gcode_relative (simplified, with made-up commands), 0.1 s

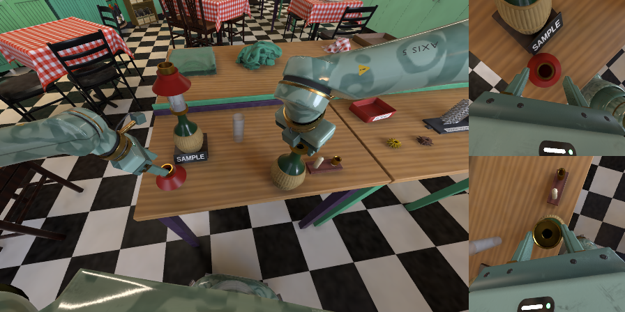R 485 -125 187, 30 -29 -91, -69 -72 0, 54. L 431 276 97, 31 -27 -91, -67 -75 0, 68. Camera 183 10 506, 60 8 -80, 13 -99 0

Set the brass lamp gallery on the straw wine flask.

T1 G91 G1 X0.0 Y0.0 Z0.0 A0.0 B0.0 C0.0 S48.0
